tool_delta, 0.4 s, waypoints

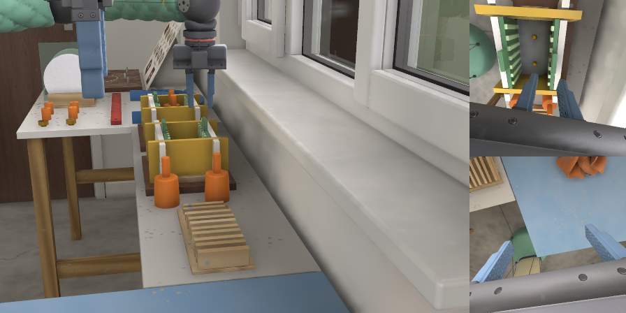R -148 106 615, 0 100 0, 18 0 -98, 110. L -74 271 1233, -1 100 0, 100 1 1, 30. Base. Camera 445, 0 31 95, 100 0 0

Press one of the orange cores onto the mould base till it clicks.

R500500500500500500500 L447480498500500553500 B500500500
